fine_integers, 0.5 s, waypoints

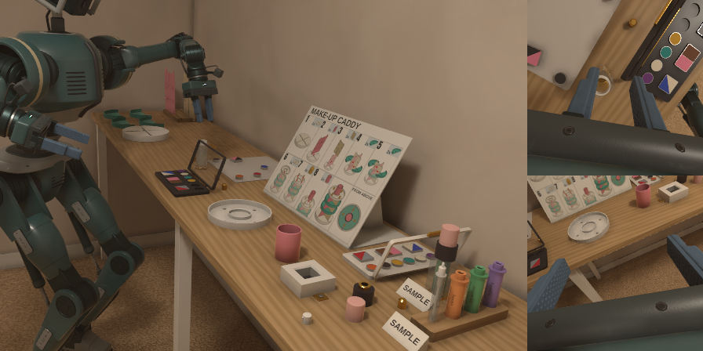R 385 -404 225, 83 44 -35, 47 -88 -1, 110. L 411 215 181, 28 -14 -95, -44 -90 0, 36. Base. Camera 1028 -1266 509, -25 92 -31, 96 28 7
38518,-40425,22483,-22980,-5662,-15976,11000,41108,21548,18087,29508,-6803,4800,3578,0,0,0

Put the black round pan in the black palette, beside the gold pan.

38523,-40427,22482,-22991,-5662,-15978,11000,40957,31535,13235,28639,-9223,4584,3578,-2,26,-4
